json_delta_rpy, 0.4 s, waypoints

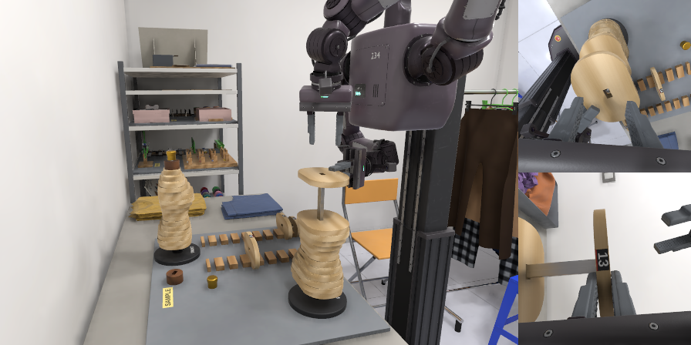R 284 97 365, 90 44 0, 0 0 100, 15. L 349 163 468, -13 -20 -97, 84 -55 0, 49. Base. Camera 736 898 580, -28 -93 -23, -96 29 0

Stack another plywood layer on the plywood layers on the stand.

{"right": {"position": {"x": 0.4, "y": 0.6, "z": -57.6}, "rotation": {"roll": 0.0, "pitch": -0.1, "yaw": 0.0}, "grip": 0.00}, "left": {"position": {"x": -0.3, "y": 0.0, "z": 0.1}, "rotation": {"roll": 0.1, "pitch": 0.0, "yaw": 0.0}}}
